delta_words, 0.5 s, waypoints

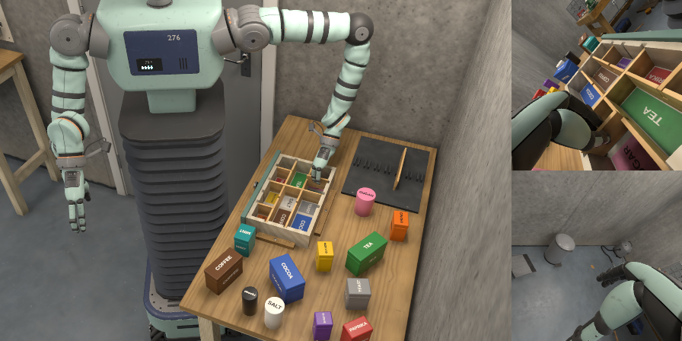R -408 872 794, 0 100 0, 8 0 -100, 81, tips 13 -10 103, 18 89 104, 3 90 105. L 208 1085 1142, 0 100 -4, 41 3 91, 1, tips 13 -32 105, 17 -46 105, 3 -46 106. Base. Camera 1136, 0 68 74, 100 -1 0

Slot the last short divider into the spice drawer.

R right 0 tipaway 0 L down 16 near 1 close 1t501490497i500507497m500504498 B500500500
